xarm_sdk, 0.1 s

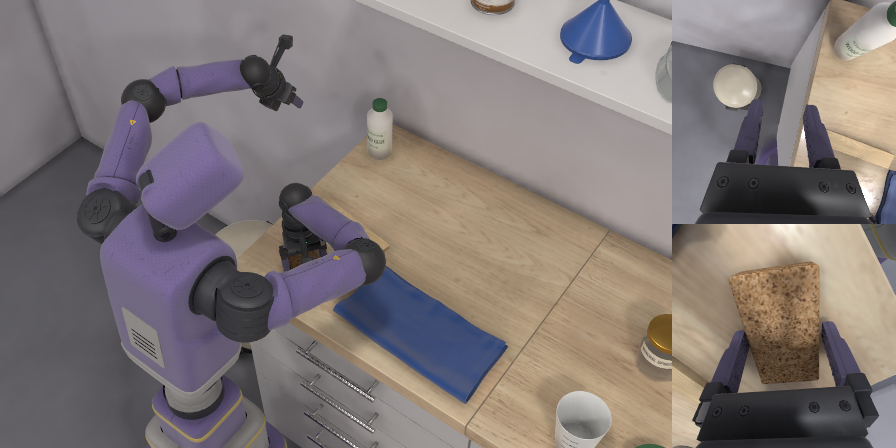R 315 -47 27, -10 -14 -99, -82 57 0, 68. L 544 170 209, 57 6 -82, 10 -99 0, 37. Camera -480 -806 1438, 50 42 -76, 61 -79 -3
right.set_servo_cartesian([314.9, -47.2, 27.4, 179.9, -9.9, -124.9])
right.set_gripper_position(844)
left.set_servo_cartesian([543.9, 169.9, 209.2, -179.8, -34.8, 5.8])
left.set_gripper_position(466)

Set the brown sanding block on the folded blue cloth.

right.set_servo_cartesian([315.0, -47.3, 22.7, 180.0, -9.8, -124.9])
left.set_servo_cartesian([544.0, 169.7, 209.2, -179.8, -34.8, 5.8])
